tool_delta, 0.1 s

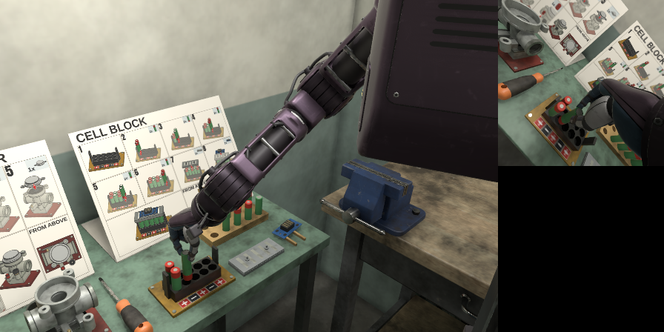R -112 512 609, 0 100 0, -81 0 59, 5, tips 13 27 105, 13 53 106, 6 37 56, -8 34 50, -18 34 46. Camera 1415, 1 47 89, 100 -2 0

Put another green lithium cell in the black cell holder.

R501501501500500500495t500508498i501492498m500500500r500499501l500500500
